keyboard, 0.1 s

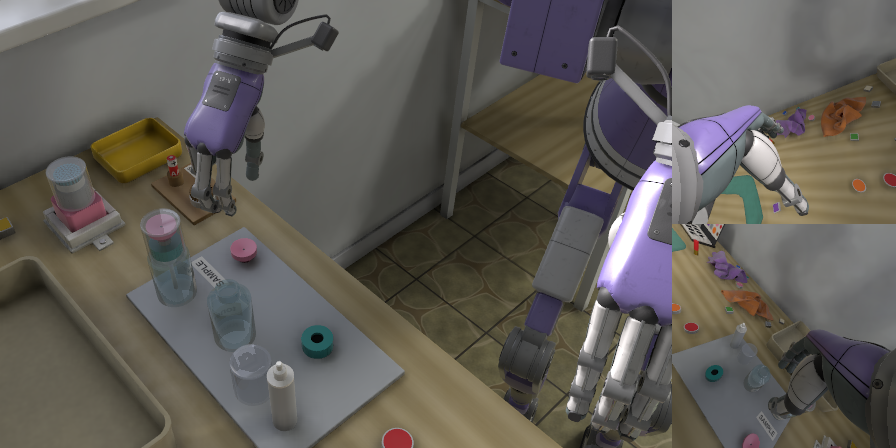R -117 559 630, 1 100 1, -45 1 -89, 48, tips 15 16 124, 24 77 126, 7 79 125, -10 40 66. L 191 423 308, 0 100 0, 45 0 89, 96, tips 15 12 123, 21 -106 124, 4 -106 125, -13 -107 122. Base. Camera 769, 0 70 71, 100 0 0

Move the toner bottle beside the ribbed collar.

R> a4 f18 s16 x4 thumb 0 3 0 middle 1 -4 0
